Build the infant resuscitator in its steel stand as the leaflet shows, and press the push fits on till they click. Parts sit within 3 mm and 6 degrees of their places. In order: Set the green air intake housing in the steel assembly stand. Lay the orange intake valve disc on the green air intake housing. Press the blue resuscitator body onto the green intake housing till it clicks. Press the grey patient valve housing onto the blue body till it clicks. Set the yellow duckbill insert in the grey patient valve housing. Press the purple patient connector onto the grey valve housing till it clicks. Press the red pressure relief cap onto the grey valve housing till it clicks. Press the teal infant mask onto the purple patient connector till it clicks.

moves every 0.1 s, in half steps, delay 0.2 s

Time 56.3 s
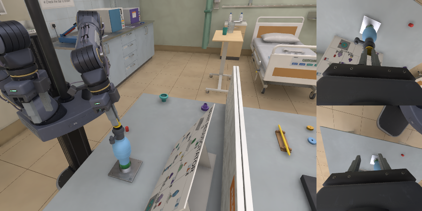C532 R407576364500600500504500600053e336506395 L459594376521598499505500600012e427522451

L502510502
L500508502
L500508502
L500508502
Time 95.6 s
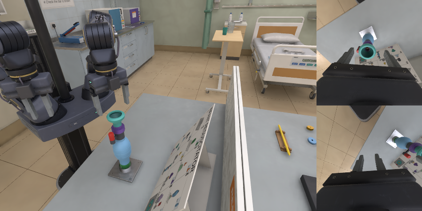C532 R407577364500600500595500531034e337505397 L458578382501600500575500566092e436520458

L485462574
L489468560
L491474548
L493482534
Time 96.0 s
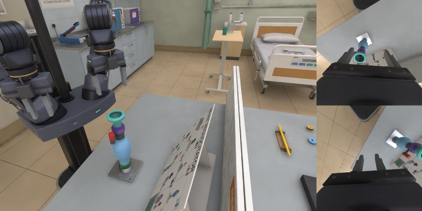C532 R407577364500600500595500531034e337505397 L455569397501600500575500566092e435511474

L496490522
hold
L498498504
hold
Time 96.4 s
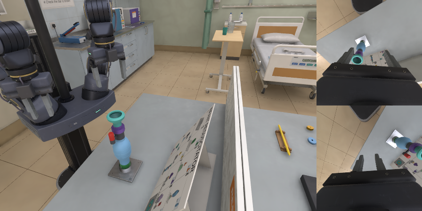C532 R407577364500600500595500531034e337505397 L454567402501600500575500566092e434509478

hold
hold
hold
hold
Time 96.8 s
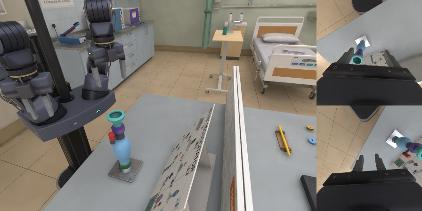C532 R407577364500600500595500531034e337505397 L454567402501600500575500566092e434509478

hold
hold
hold
hold
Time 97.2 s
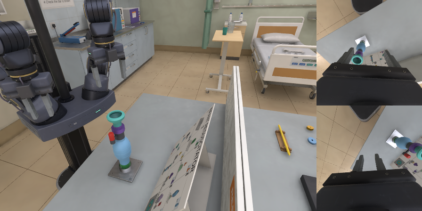C532 R407577364500600500595500531034e337505397 L454567402501600500575500566092e434509478

done
